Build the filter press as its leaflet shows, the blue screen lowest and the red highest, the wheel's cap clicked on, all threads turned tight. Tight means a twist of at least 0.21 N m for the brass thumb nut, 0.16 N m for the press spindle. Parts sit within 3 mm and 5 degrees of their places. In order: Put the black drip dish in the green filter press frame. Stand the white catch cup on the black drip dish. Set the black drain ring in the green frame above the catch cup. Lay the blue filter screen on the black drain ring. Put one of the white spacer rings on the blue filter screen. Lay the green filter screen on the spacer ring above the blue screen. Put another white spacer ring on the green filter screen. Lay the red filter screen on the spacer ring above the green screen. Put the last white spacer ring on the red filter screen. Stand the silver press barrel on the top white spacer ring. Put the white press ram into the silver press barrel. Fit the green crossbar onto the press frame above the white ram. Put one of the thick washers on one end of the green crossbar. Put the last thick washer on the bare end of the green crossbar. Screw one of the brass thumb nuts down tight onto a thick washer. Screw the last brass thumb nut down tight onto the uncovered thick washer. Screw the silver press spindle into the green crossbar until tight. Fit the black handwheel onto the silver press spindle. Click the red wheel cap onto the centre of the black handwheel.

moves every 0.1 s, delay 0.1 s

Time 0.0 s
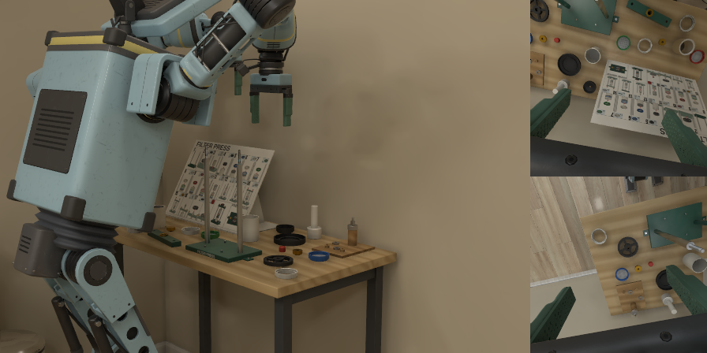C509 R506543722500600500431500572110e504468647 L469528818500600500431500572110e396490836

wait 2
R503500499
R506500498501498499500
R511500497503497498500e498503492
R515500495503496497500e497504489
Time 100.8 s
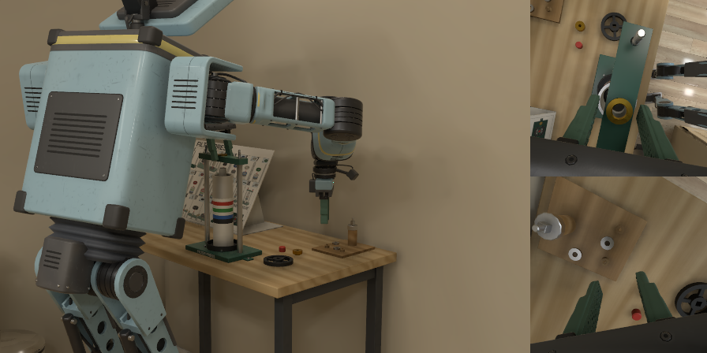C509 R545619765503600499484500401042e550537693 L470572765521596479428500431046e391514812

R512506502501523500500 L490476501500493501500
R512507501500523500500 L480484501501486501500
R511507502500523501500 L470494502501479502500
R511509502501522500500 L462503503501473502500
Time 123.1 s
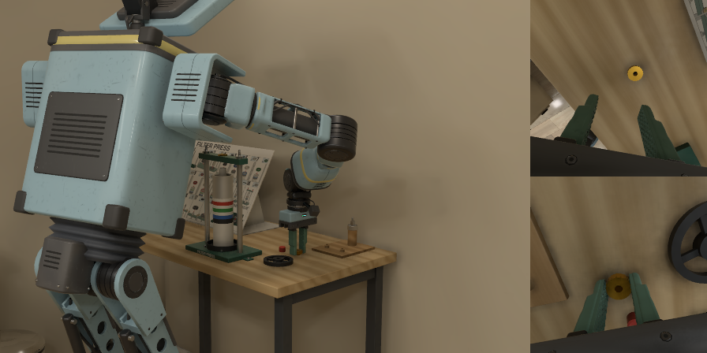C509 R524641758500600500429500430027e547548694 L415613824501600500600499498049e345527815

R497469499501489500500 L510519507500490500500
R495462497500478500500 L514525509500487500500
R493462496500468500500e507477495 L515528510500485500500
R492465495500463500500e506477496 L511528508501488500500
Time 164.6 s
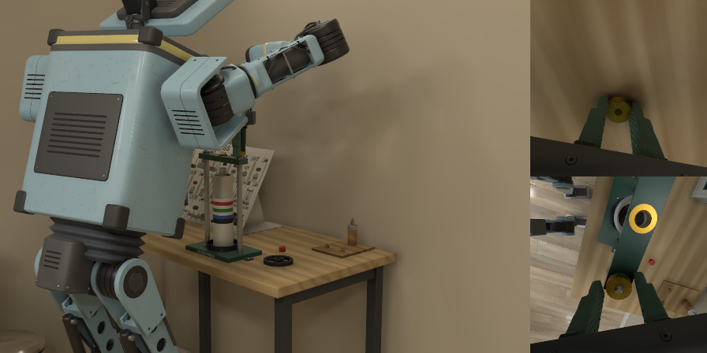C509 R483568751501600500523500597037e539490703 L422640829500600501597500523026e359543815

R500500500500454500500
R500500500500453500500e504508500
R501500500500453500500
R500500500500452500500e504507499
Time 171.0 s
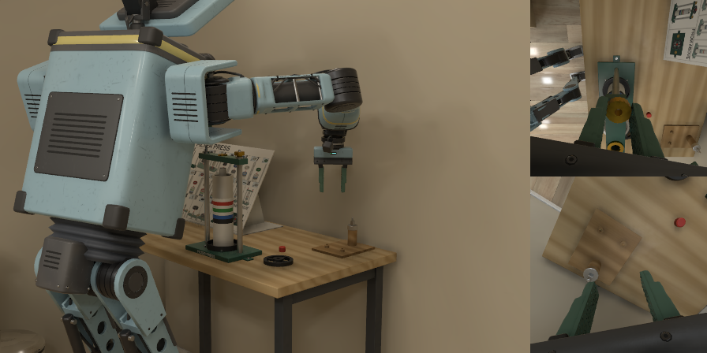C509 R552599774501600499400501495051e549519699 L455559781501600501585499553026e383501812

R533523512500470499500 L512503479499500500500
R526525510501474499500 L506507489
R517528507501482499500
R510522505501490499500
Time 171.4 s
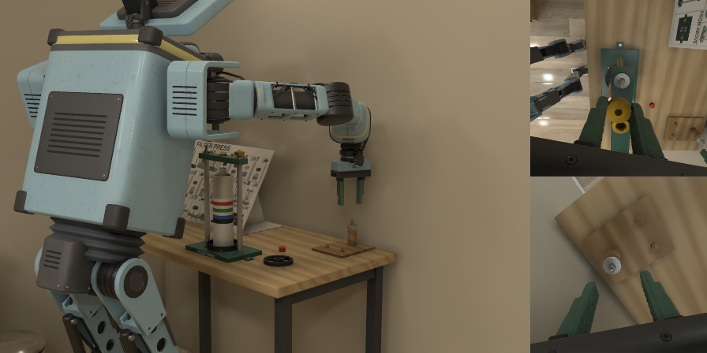C509 R565609778501600499410500456051e545528707 L460559774500600500585500553026e392500809

R503511503500495500500
R500502501
hold
hold
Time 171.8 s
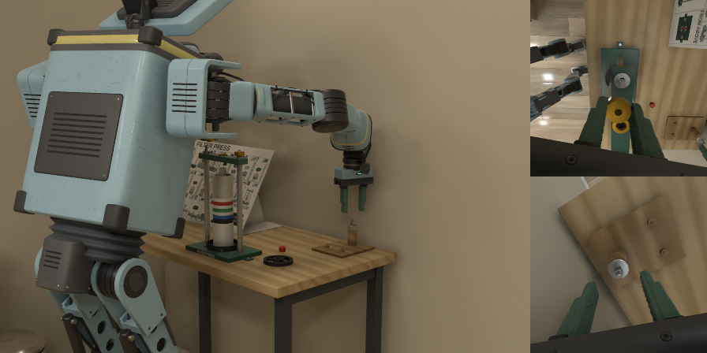C509 R567614779501600499413500450051e542533710 L460559774500600500585500553026e392500809

L498500505500494500500
L495501509500487500500
L494501510500486500500
L495502509500488500500
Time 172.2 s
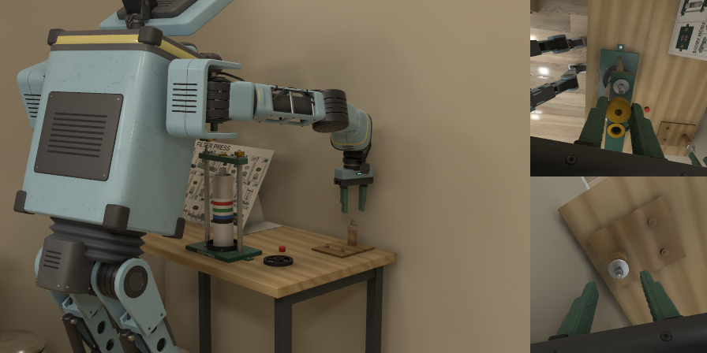C509 R567614779501600499413500451051e543533710 L459560776500600500578500563026e390500810

L497503506500492500500
L498505504500495500500
L499505502
L500504500500499500500
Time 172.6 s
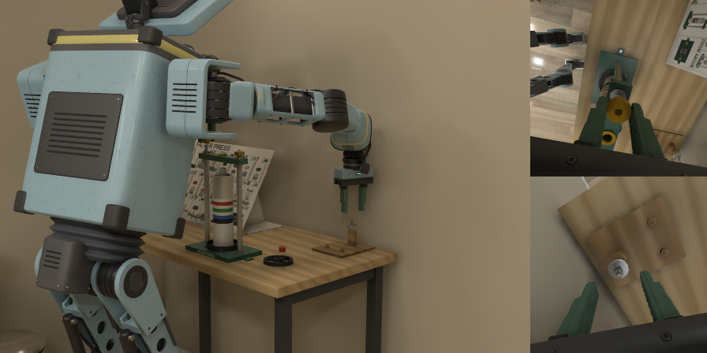C509 R567614779501600499413500451051e543533710 L457561778500600500571500571026e388500811

L500505500
L500506500
L500504500
hold
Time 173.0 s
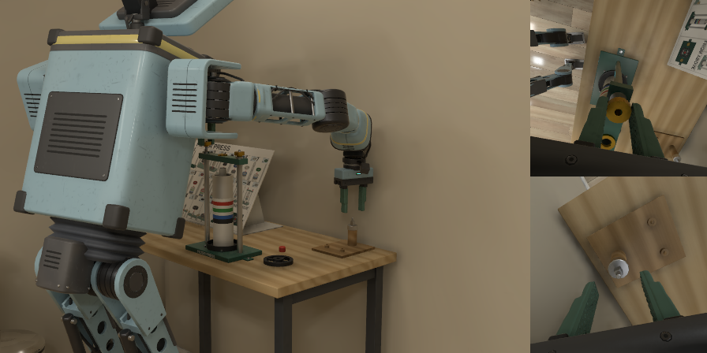C509 R567614779501600499413500451051e543533710 L457563778500600500570500571026e388501811

hold
L500503500
L500506500
L500507500
L500505500500504500500
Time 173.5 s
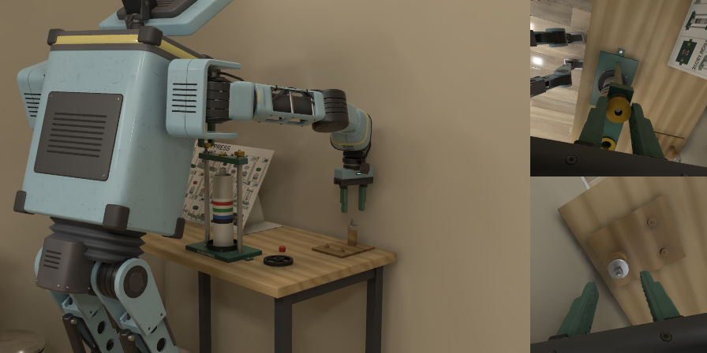C509 R567614779501600499413500451051e543533710 L457565778501600500570499571026e388502811

L500503500500523500500
L501502500500543500500
L501502500500553500500e501506501
L501502500500556500500
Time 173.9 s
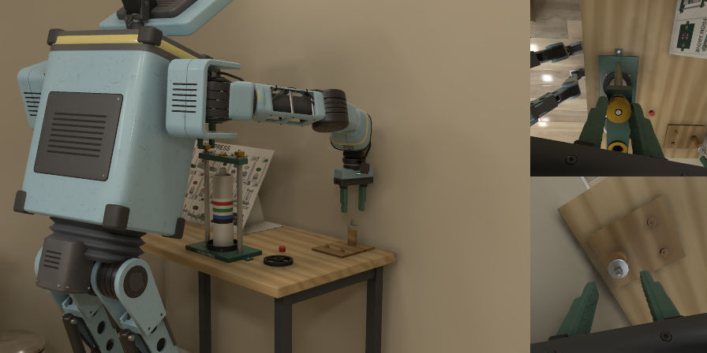C509 R567614779501600499413501451051e543533710 L457566778500600500589500545026e388504812

L501502500500557500500
L501502500500557500500
L500502500500556500500
L500502500500556500500e500505501
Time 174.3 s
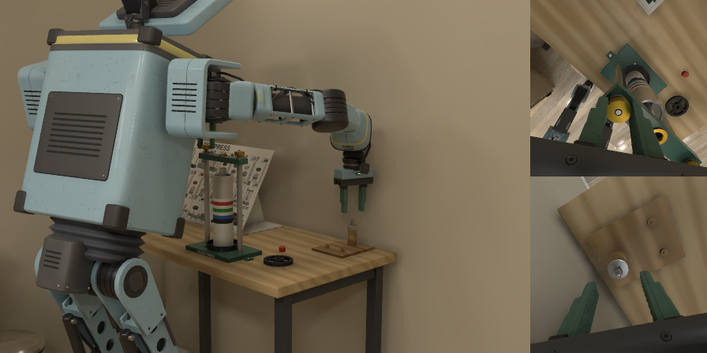C509 R566614779501600499413500451051e542533710 L457566778500600500594500465026e388507812

L500502500500556500500
L500502500500557500500
L500501500500557500500
L500501500500556500500
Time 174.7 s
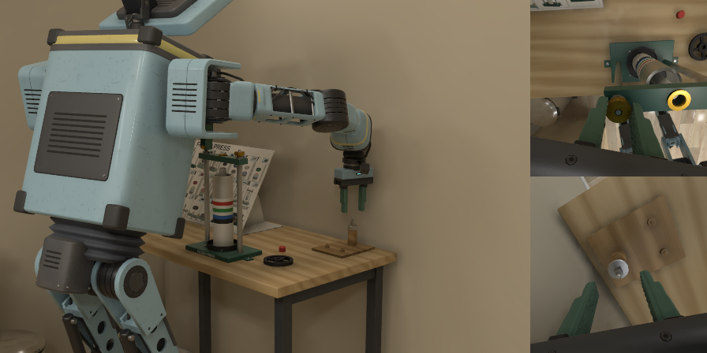C509 R567614779501600499413500451051e542533710 L457566778500600500537500407026e388510813

L500501500500556500500
L500501500500556500500e500504501
L500501500500556500500
L499501500500556500500
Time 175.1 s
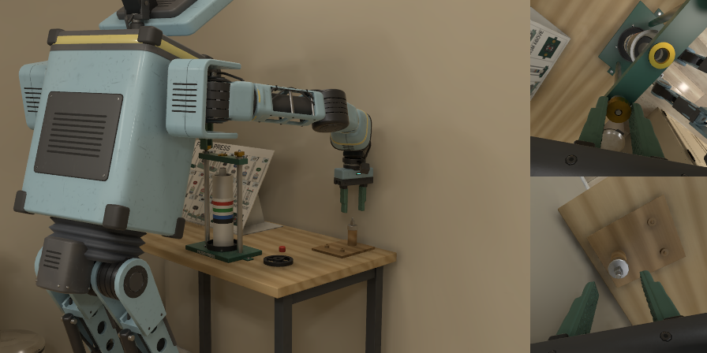C509 R567614779501600499413501451051e543533710 L457566778500600500457500410026e389512813

L499501501500556500500
L499501501500556500500e500503500
L500501501500556500500
L500501501500555500500
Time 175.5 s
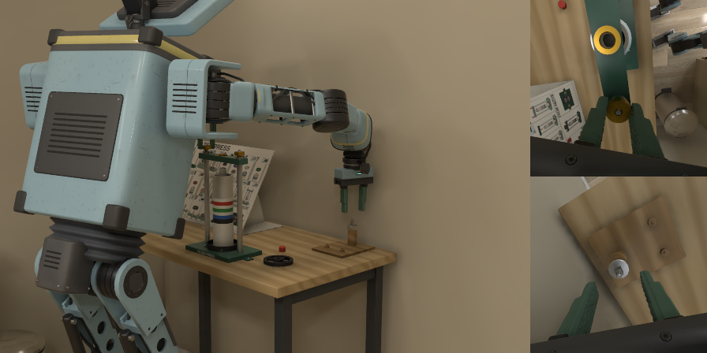C509 R567614779501600499413501451051e543533710 L457566778500600500404500472026e389514813

L500501501500555500500
L500501501500556500500
L500501501500556500500e500502500
L500501501500556500500
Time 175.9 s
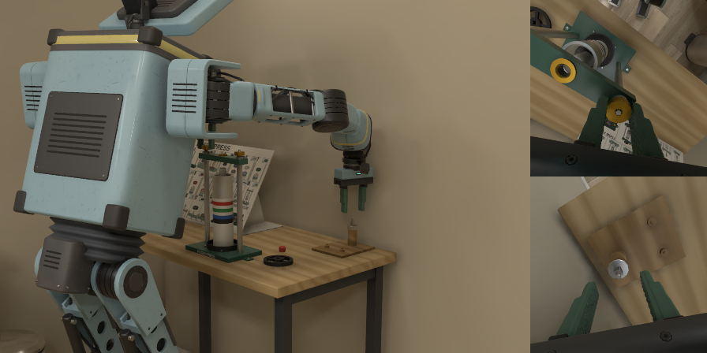C509 R567614779501600499413500451051e543533710 L457566778500600500414500551026e389517813

L500501501500556500500
L500501501500555500500
L501501501500555500500
L501501501500552500500
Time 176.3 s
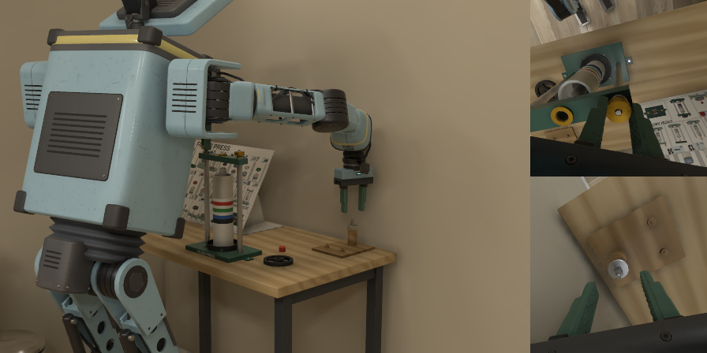C509 R567614779501600499413500451051e543533710 L457566778500600500480500598026e389518813

L501501501500533500500
L501501501500512500500
hold
hold
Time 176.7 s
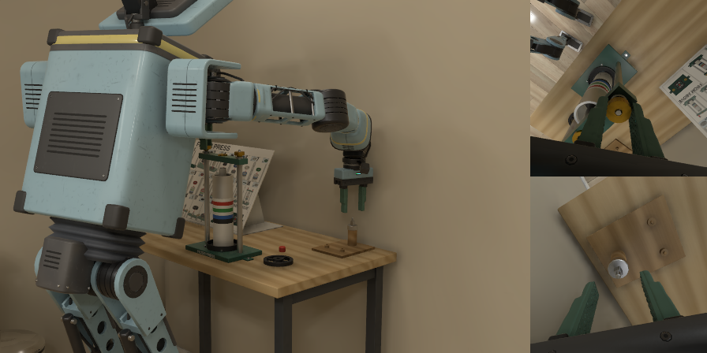C509 R566614779501600499413501451051e543533710 L457566778500600500529500596026e389519813

L501501501500477500510e500495500
L501501501500454500500
L500500500500444500500
L499499499500444500500
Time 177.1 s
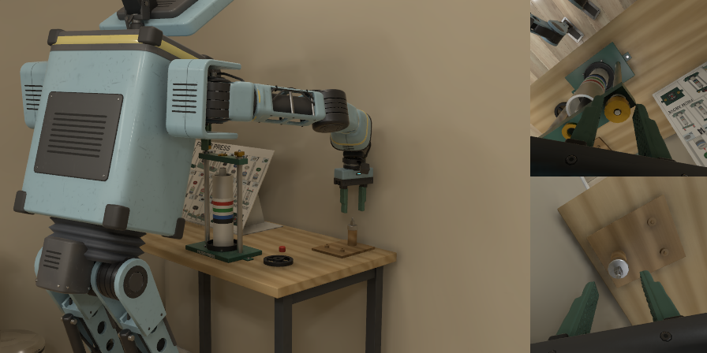C509 R567614779501600499413500451051e543533710 L457567779500600500497500600036e389518813

L499500499500444500500
L500500500500444500500
L501500500500445500500e500494500
L501500500500445500500
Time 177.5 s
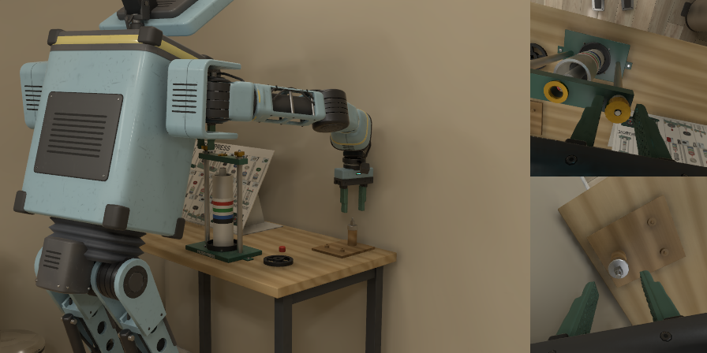C509 R567614779501600499413501451051e543533710 L457566778500600500424500565036e389517813

L500500499500444500500
L500499500500444500500
L500500500500444500500
L500501500500445500500
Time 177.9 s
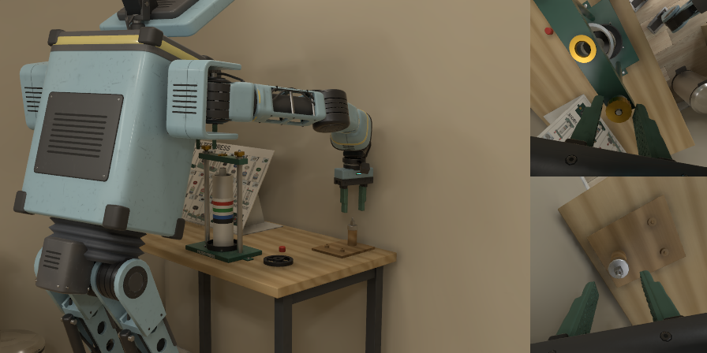C509 R567614779501600499413501451051e543533710 L457566778500600500401500488036e389515813

L500500500500445499500e498493499
L500500500500444499500
L500500500500444500500
L500501500500444500500
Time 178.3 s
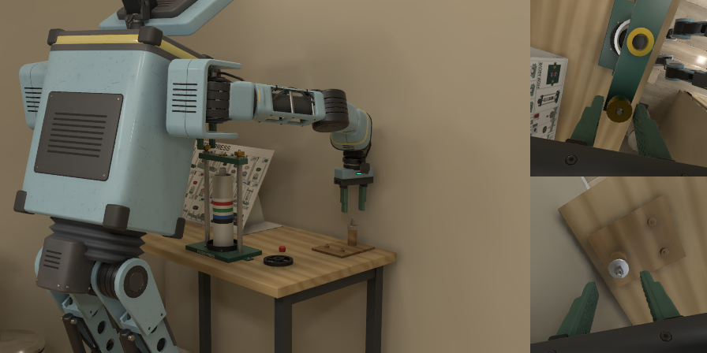C509 R567613779501600499413501451051e542532710 L457566778501600500442500419036e389513813

L501499500500444500500
L500500500500445500500e500492499
L500501500500445500500
L500500500500444500500
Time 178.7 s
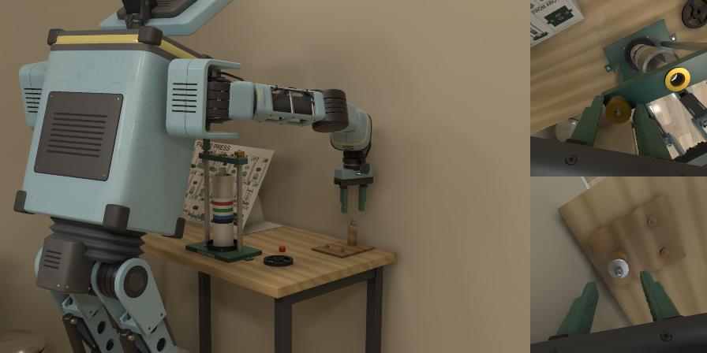C509 R567614779501600499413500451051e543533710 L457566778500600500520500402036e389511813

L500499500500444500500
L500500500500444500500
L500500500500445500500e499491499
L500500500500445500500
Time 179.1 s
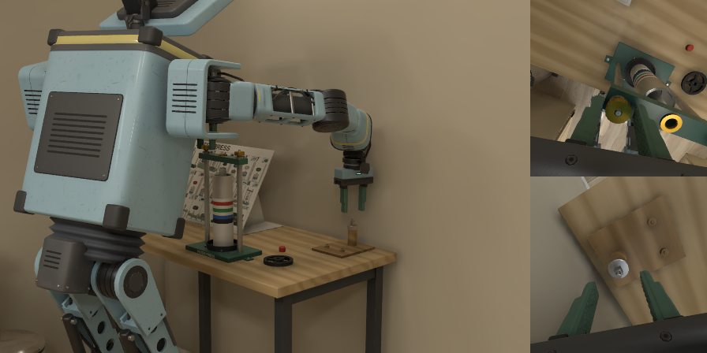C509 R567614779501600499413501451051e543533710 L457566778500600500586500449036e388509812

L500500500500444500500
L500499500500444500500
L500500500500444500500
L500500501500452500483
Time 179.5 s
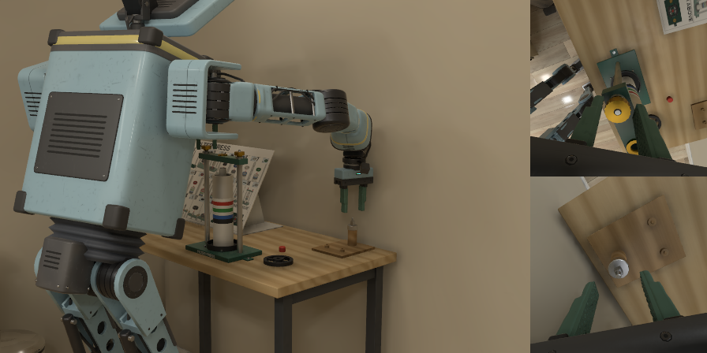C509 R567614779501600499413501451051e543533710 L457566778500600500596500529036e388505812

L500500500500491500500
L500500500500532500500e499502501
L501500500500552500500
L501500500500556500500
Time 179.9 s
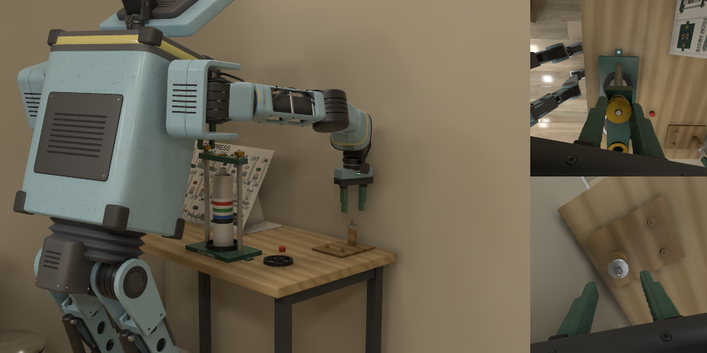C509 R567614779501600499413501451051e543533710 L457566778500600500590500545027e388504812

L501500500500556500500
L501500500500556500490
L501500500500556500500e499505501
L501500500500556500500
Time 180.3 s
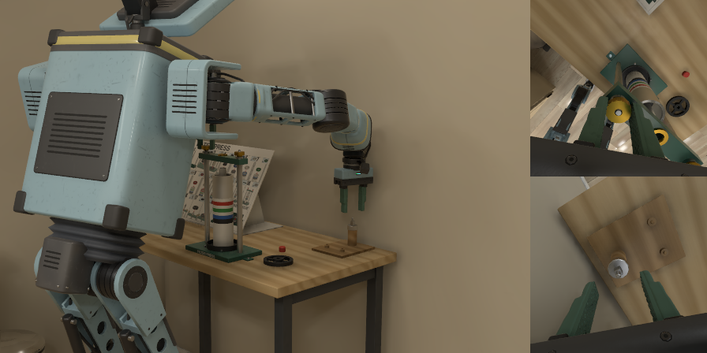C509 R566614779501600499413501451051e543533710 L457566778500600500593500464027e389508812

L500500500500555500500
L500500500500555500500
L500500500500556500500
L500500500500556500500e500504501
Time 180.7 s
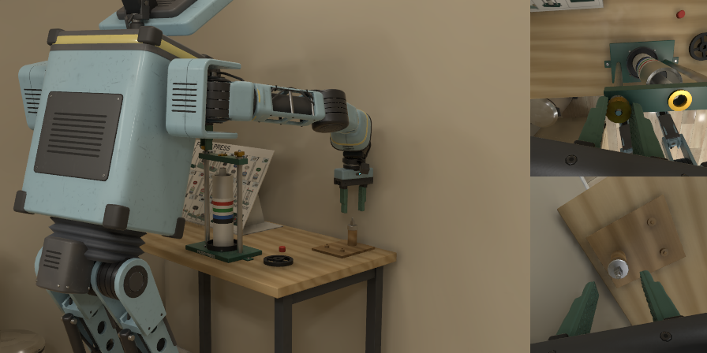C509 R567614779501600499413500451051e542533710 L457566778500600500537500407027e389511813

L500500500500556500500
L500500500500556500500
L500500500500556500500
L500500500500555500500
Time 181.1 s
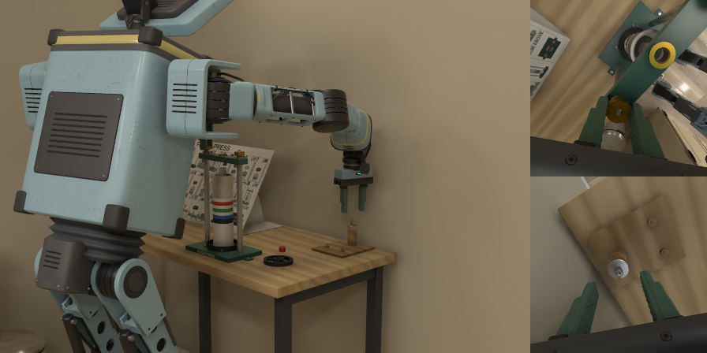C509 R567614779501600499413501451051e543533710 L457567778500600500456500410027e389513813

L500500500500556500500e501502500
L500500500500556500500
L500500501500556500500
L500500501500556500500
